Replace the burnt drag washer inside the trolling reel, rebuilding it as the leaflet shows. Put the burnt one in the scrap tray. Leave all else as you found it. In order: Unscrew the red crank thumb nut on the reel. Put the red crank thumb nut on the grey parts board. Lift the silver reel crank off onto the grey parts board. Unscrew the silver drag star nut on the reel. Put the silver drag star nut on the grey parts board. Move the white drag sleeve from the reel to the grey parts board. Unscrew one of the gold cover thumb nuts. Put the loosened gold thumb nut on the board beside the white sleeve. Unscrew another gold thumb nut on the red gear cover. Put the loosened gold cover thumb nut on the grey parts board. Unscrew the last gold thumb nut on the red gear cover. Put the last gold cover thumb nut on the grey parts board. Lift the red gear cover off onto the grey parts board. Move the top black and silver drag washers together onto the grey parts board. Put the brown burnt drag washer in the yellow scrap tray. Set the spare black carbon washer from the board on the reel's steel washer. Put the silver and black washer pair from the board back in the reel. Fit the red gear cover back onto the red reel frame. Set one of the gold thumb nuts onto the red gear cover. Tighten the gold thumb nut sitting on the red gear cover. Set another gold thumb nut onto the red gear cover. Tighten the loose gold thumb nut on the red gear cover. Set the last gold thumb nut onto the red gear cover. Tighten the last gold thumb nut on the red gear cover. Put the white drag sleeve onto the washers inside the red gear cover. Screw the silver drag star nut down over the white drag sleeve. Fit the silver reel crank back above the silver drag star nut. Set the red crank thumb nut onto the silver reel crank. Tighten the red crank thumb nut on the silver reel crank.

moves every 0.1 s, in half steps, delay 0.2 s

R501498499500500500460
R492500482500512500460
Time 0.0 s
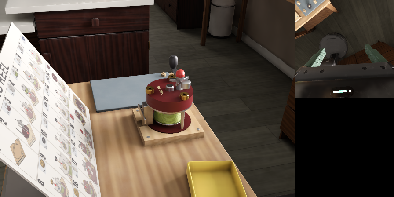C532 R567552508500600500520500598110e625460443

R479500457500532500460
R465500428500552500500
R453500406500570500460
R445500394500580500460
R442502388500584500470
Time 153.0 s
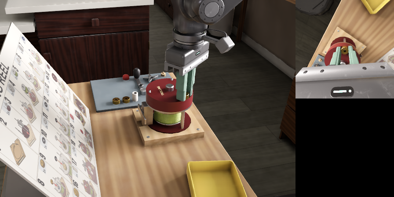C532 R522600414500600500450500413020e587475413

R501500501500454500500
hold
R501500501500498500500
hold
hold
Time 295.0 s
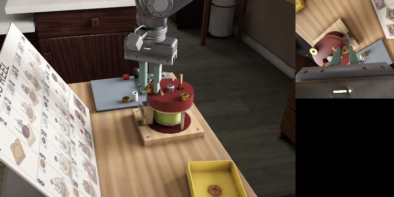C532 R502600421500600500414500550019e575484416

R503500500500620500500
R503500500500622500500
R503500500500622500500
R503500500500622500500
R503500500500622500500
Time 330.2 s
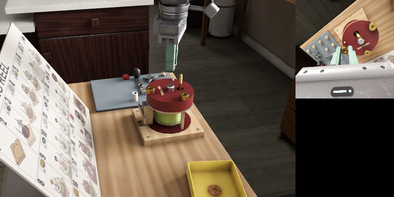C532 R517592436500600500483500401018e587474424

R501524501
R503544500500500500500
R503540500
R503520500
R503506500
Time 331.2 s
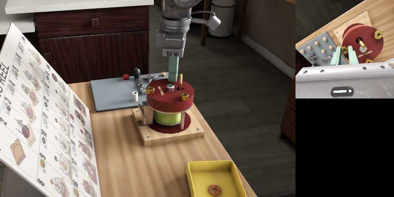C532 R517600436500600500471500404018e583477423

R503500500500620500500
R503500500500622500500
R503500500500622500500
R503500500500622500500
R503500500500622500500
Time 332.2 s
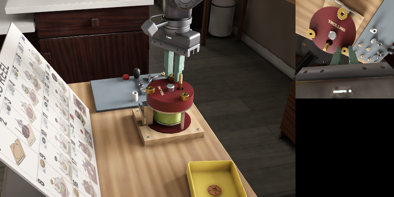C532 R517600436500600500443500582018e583477423

R503500500500620500500
R503500500499620501500
R503500500499622501500
R503500500500622500500
R503500500500622500500
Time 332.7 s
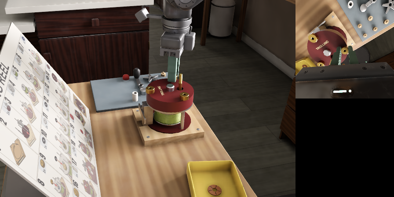C532 R517600436500600500539500592018e583477423

R503500500500622500500
R503500500500622500500
R503500500500622500500
R503500500500622500500
R503500500500622500500
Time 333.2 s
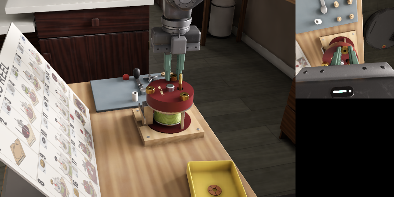C532 R517600436500600501600500505018e583477423

R503500500500622500500
R503500500499622501500
R503500500499612501500
R503500500500572500500
hold
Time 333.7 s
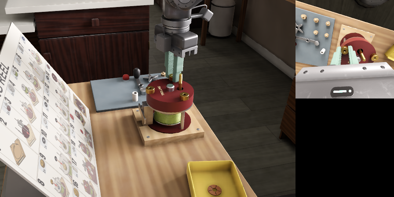C532 R517600436500600500539500408018e583477423

R503500500500504500500
hold
R503500500500500500510
R503500500500500500508
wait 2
R501500501500492500500
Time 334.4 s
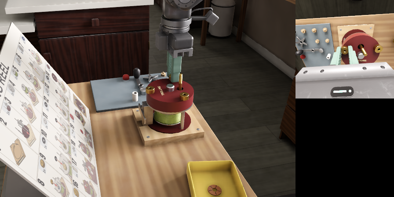C532 R517600436500600500528500404022e583477423

R501498501500450500500
R500498500500406500500
R500498500500384500500
R501498501500378500500
R503498500500378500500
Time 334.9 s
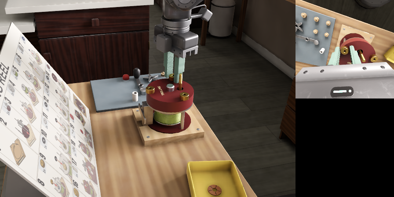C532 R517600435500600500576500435026e582477423

R503498500500378500500
R503498500500378500500
R501498501500378500500
R501498501500378500500
R501498501500378500500
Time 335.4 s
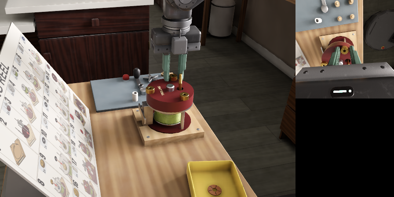C532 R517600435500600501591500540026e583477423

R501500501500380500500
R501500499500380500500
R501498499500378500500
R503498500500378500500
R501498501500378500500
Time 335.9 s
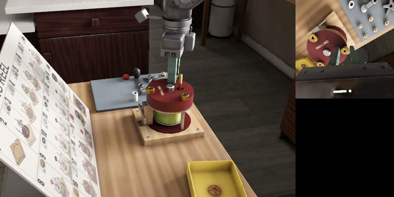C532 R517600435500600500503500600026e583477423

R501498501500378500500
R501498501500378500500
R503498500500378500500
R503500500500378500500
R503500500500380500500
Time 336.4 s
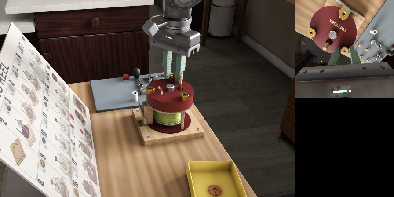C532 R517600436500600500411500546026e583477423

R501498501500380500500
R501498501500378500500
R503498500500378500500
R503498500500378500500
R503498500499378501500
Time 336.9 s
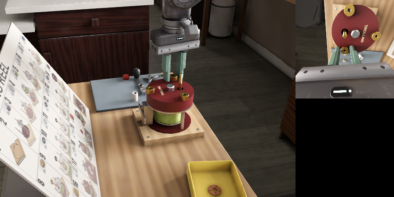C532 R517600436501600500414500449026e582477423

R501498501499386501500
R501498501500428500500
hold
hold
hold
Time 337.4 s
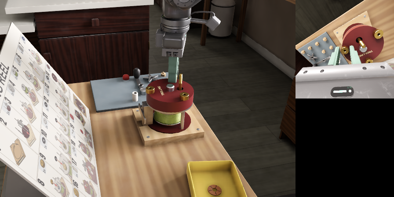C532 R517600436501600500484500401026e582477423

R503500500499500501474
hold
hold
hold
hold
hold
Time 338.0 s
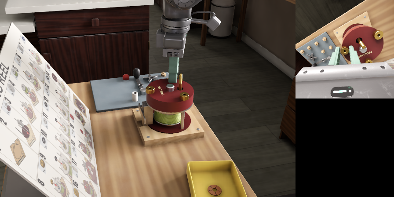C532 R517600435500600499484499401020e583477423

R501498501500526500500
R500498500500574500500
R501498501500610500500
R501498501500620500500
R501498501501622499500
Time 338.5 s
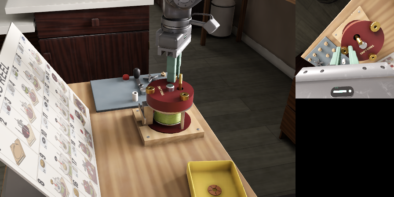C532 R517600435500600499442499419020e583477423

R501498501501622499500
R501498501500622500500
R503498500500622500500
R503498500500622500500
R503498500500620500500
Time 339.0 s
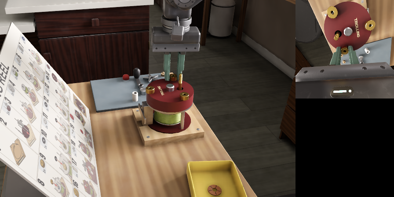C532 R517600435500600500402500518020e583477423

R503498500500620500500
R504498501500622500500
R504498501500622500500
R503498500500622500500
R503498500500622500500
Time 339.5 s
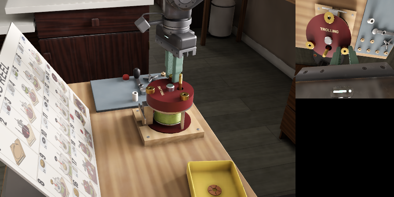C532 R517600436500600500473500596020e583477423

R503498500500622500500
R503498500500622500500
R503498500500622500500
R503498500500622500500
R503498500500622500500
